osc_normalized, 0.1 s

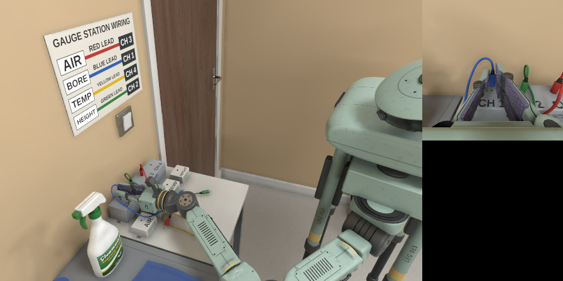R 496 -729 109, 25 -97 -6, -97 -25 2, 12. Base. Camera 933 -78 780, -70 -46 -54, -55 83 0

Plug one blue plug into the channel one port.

[-0.003, 0.005, -0.030, 0.000, 0.000, 0.000, 0.99, 0.000, 0.000, 0.000]
